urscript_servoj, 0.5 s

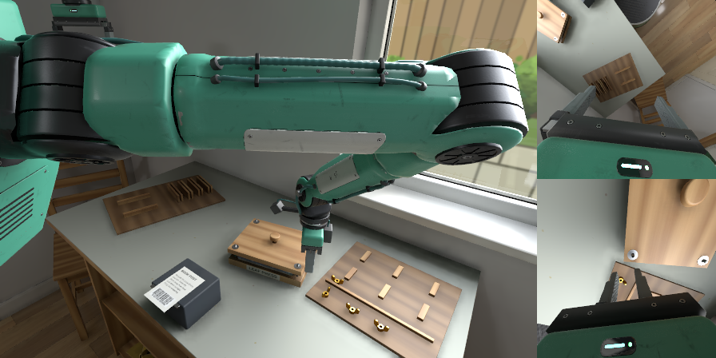R joints 60 94 -102 111 -106 50 -58, 333 -560 90, 0 0 -100, 99 -16 0, 29. L joints 113 16 -93 80 111 -98 65, 606 19 540, 0 0 -100, 0 100 0, 110. Torso joints 821. Base. Camera -252 -444 614, 90 -1 -45, -1 -100 1
servoj([1.0458, 1.6333, -1.7824, 1.9353, -1.8470, 0.8787, -1.0069]) # right
rq_move(187) # right
servoj([1.9777, 0.2862, -1.6175, 1.3980, 1.9439, -1.7040, 1.1287]) # left
rq_move(0) # left
set_torso([0.821])
set_base([0.000, 0.000, 0.0000])

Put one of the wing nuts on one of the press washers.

servoj([0.9873, 1.6625, -1.8288, 1.8523, -1.8128, 0.7567, -1.7721]) # right
servoj([1.9776, 0.2868, -1.6175, 1.3979, 1.9439, -1.7041, 1.1279]) # left
set_base([0.000, 0.000, -0.0003])
